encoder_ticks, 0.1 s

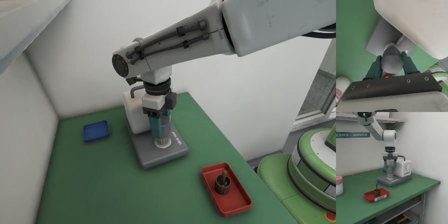R joints -33 78 113 84 -79 -66 164, 794 -98 103, 0 0 -100, -64 -77 0, 52. Torso joints 513. Base. Camera 885 316 466, -21 -77 -60, -95 30 -5
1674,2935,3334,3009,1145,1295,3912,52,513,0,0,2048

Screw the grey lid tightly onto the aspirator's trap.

1671,2926,3326,3007,1155,1288,3817,67,513,0,0,2048
